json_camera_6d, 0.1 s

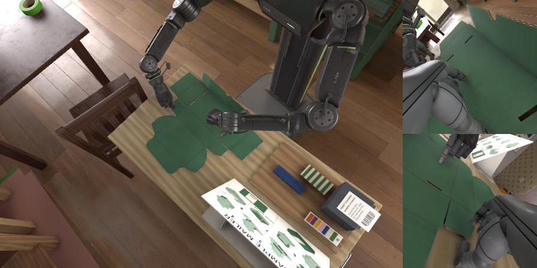R -133 -132 1234, 21 56 80, 42 68 -60, 18, tips 14 18 90, 14 61 91, 5 37 62, -8 34 55, -18 33 50. L 72 -50 1167, 10 38 92, 65 68 -35, 63, tips 13 12 103, 13 -90 103, 5 -37 62, -8 -33 56, -18 -33 50. Base. Camera 1071, -11 -38 -92
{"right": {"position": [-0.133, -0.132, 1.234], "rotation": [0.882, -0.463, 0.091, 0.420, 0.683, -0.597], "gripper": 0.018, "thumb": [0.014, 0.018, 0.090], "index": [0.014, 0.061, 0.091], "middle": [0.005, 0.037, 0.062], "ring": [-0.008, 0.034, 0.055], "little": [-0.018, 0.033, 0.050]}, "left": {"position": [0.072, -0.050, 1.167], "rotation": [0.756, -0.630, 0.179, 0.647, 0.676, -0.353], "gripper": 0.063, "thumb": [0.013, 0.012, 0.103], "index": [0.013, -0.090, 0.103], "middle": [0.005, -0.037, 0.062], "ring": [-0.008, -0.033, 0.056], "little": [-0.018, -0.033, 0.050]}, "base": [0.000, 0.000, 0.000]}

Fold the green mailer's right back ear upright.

{"right": {"position": [-0.128, -0.125, 1.232], "rotation": [0.882, -0.463, 0.089, 0.407, 0.653, -0.639], "gripper": 0.018, "thumb": [0.014, 0.017, 0.090], "index": [0.014, 0.061, 0.091], "middle": [0.005, 0.036, 0.061], "ring": [-0.008, 0.034, 0.055], "little": [-0.018, 0.033, 0.049]}, "left": {"position": [0.075, -0.045, 1.179], "rotation": [0.756, -0.632, 0.172, 0.646, 0.677, -0.353], "gripper": 0.048, "thumb": [0.014, 0.004, 0.105], "index": [0.014, -0.089, 0.104], "middle": [0.005, -0.037, 0.062], "ring": [-0.009, -0.033, 0.055], "little": [-0.017, -0.033, 0.051]}, "base": [0.000, 0.000, 0.000]}
